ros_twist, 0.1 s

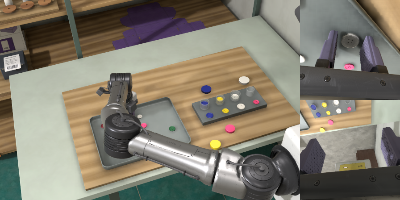R 581 -75 1285, 0 0 -100, 0 -100 0, 94. L 595 440 855, 0 0 -100, 55 -83 0, 39. Base. Camera -402 622 1949, 68 -19 -71, -32 -95 -5

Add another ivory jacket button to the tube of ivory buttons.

right_twist: {linear: {x: 0.000, y: 0.000, z: 0.000}, angular: {x: 0.00, y: 0.00, z: 0.00}}
right_gripper: {position: 0.094}
left_twist: {linear: {x: 0.000, y: 0.000, z: 0.000}, angular: {x: 0.00, y: 0.00, z: 0.00}}
left_gripper: {position: 0.039}
cmd_vel: {linear: {x: 0.000, y: 0.000}, angular: {z: 0.00}}
